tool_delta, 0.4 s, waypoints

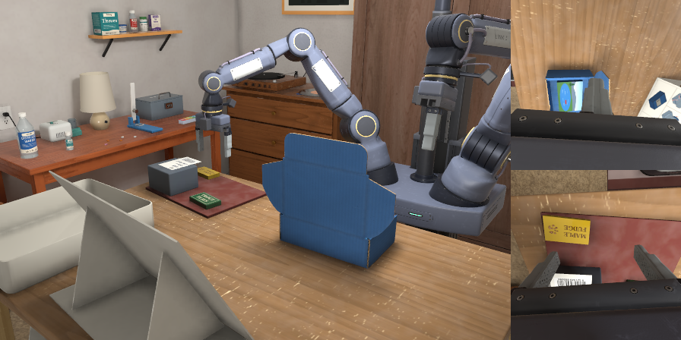R -142 458 1502, 0 100 0, 80 0 -60, 107. L 348 279 935, -15 97 -21, -58 -26 -77, 0. Base. Camera 570, 0 33 94, 100 1 0

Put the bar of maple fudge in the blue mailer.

R515442543500500521500 L500500500 B500500500
